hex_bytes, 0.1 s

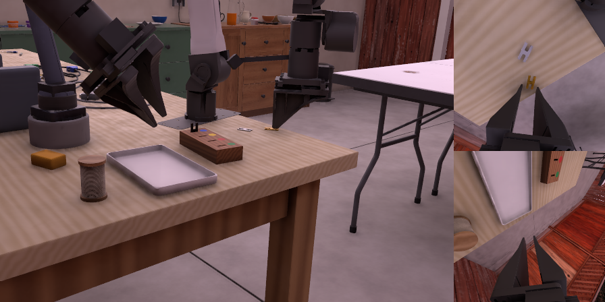R -88 153 618, 70 71 5, 55 -58 59, 16. L 106 239 951, 0 100 -1, 15 1 99, 26. Camera 258, 1 31 95, 100 -3 0

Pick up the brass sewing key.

800800800800800800C818038078287F08097F0A5D
